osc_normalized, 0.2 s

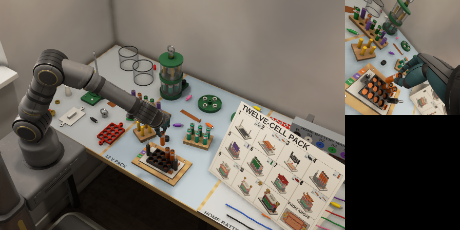R 359 -314 968, -1 0 -100, 100 0 -1, 7, tips 13 25 104, 13 51 105, 5 38 53. Base. Camera -459 -913 2029, 60 40 -69, 56 -83 0

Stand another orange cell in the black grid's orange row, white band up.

[-0.001, 0.000, -0.169, 0.000, 0.000, 0.000, 1.00, 0.000, 0.000, 0.000, 0.000, 0.000, 0.000, 0.000, 0.000, 0.000, 0.000, 0.000, 0.000]
